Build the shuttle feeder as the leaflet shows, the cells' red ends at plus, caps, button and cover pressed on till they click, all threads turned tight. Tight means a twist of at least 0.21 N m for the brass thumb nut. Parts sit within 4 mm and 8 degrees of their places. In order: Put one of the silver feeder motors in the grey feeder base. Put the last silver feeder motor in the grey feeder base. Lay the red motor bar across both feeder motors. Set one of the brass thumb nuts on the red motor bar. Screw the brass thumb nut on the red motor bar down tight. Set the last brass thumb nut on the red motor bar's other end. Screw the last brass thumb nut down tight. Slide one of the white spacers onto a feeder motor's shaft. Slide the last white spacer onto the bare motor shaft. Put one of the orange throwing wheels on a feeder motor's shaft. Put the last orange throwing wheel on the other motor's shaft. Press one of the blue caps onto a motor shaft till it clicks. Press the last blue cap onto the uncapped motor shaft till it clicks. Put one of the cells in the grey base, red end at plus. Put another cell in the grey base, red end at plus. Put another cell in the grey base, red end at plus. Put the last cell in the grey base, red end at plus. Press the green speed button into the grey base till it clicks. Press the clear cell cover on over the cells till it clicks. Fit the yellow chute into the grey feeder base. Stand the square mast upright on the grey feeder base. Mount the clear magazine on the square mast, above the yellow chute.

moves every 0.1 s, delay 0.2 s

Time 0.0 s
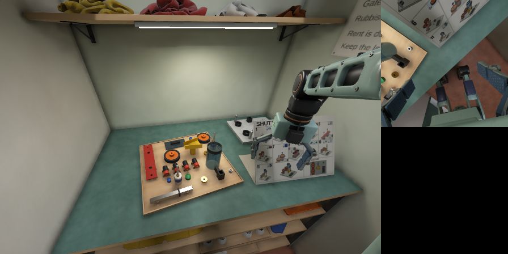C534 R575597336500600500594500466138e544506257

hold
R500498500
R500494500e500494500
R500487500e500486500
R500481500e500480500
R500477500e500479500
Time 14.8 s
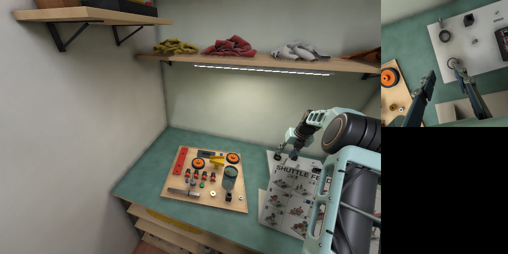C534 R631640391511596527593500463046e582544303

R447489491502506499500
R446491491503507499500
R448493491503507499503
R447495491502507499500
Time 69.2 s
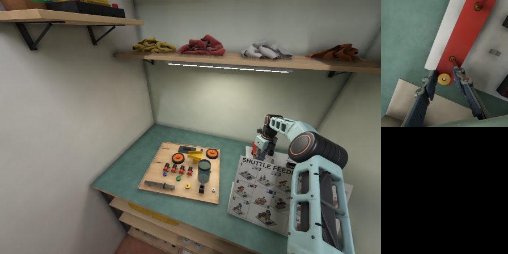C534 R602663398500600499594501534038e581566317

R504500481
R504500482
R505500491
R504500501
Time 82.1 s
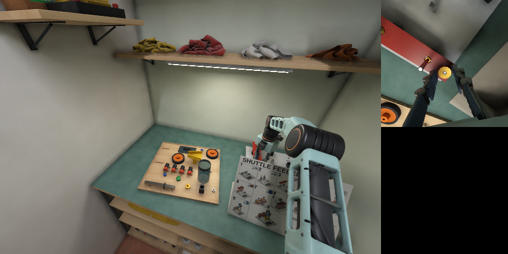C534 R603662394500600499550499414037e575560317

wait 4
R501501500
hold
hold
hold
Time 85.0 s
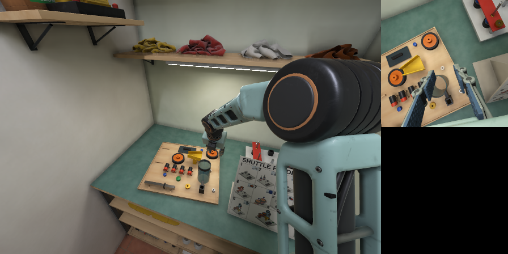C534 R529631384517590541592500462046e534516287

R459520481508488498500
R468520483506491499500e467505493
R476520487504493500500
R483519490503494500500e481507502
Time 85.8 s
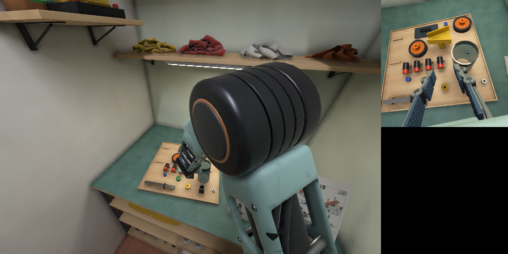C534 R501647370507579561600499491045e512518282

R492542495e511530544
R497532497e513525535
R499520499e512517524
R499510500e509509513
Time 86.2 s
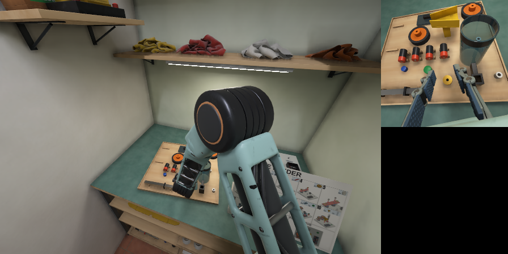C534 R496665367503576564600499496045e515529300

Re504503504
R500500500
hold
R501501500
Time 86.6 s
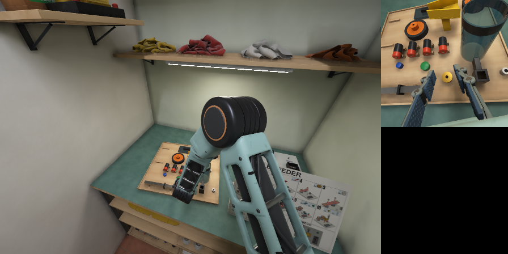C534 R495671367503576564600499497045e518535306

R500507500
R500513499e504511512
R500517499e508516516
R501517500e507516515
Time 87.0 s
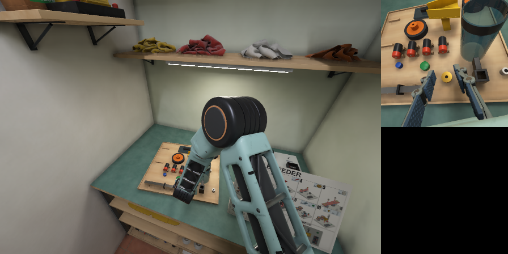C534 R495672367503576564600499497045e518535307

R500513500e505513512
R500508500e505509509
R500504500
hold
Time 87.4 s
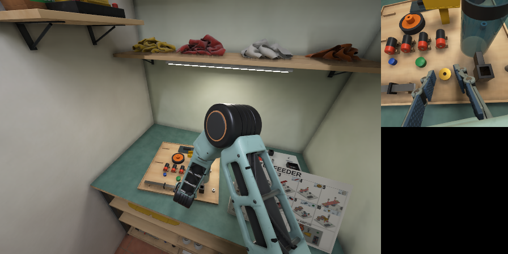C534 R495679366503577564600499497045e520542313

hold
R500499500500500500460
R500499500500500500460
R500500500500500500460
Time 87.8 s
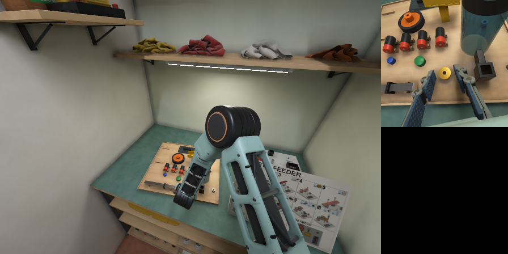C534 R495680367503576564600499497045e521543315

R500500500500500500463
hold
hold
hold
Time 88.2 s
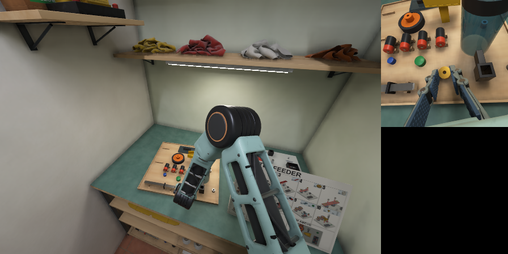C534 R495680367503576564600499497027e521543315

hold
R501491500
R501480500
R502468501
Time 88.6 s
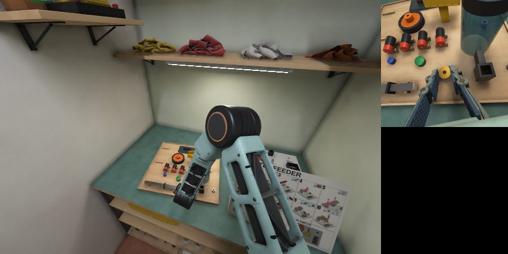C534 R495680366503577564600499497027e521543314

R504458502
R508451505e509460461
R512449507e509462457
R517451510e511467459
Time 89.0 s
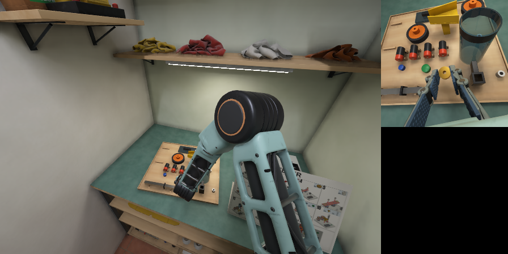C534 R496664367502577564600500497027e524532306

R523454514e512473463
R528460518e513480469
R533466521e512486476
R537472523
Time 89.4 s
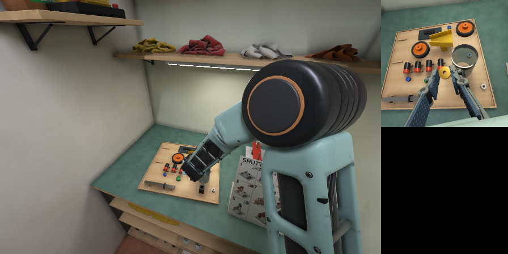C534 R505643372502577564600500497027e529517288

R541475525
R540481525
R538486523
R539488524e516502506
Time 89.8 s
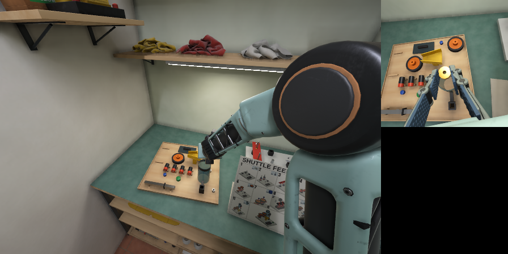C534 R522631382502577564600500497027e534513280

R540490525
R543491526e540507511
R544492526e547511511
R547493527e550514511
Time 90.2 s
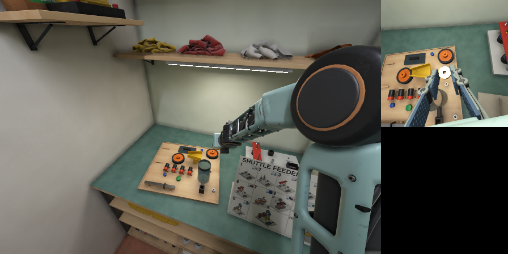C534 R539628392503576564600500496027e541514282

R546496527e546518511
R546497528500500500500e544521511
R547499528
R547501527
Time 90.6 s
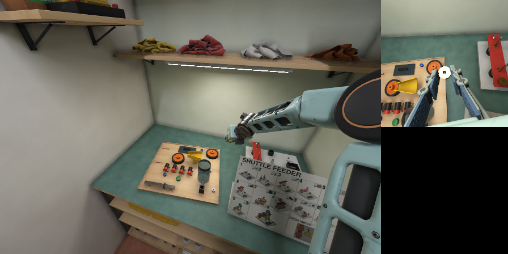C534 R559625404503577564600500496027e562520287

R545503526
R546503527
R545505528
R545507528
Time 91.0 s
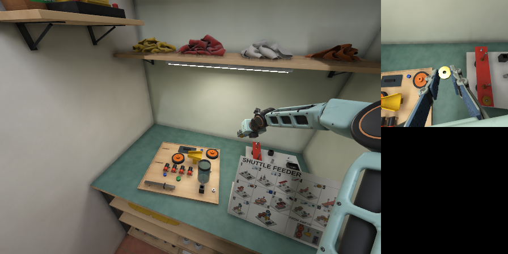C534 R579625416502577563600500496027e580532292

R545510528
R545513527
R543517526
R539522524
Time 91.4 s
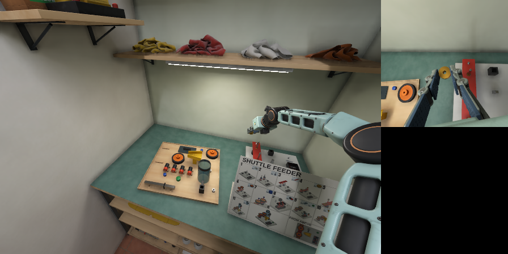C534 R599629428502577563600500497027e592548299

R535529522
R528536518
R520541513
R510535508
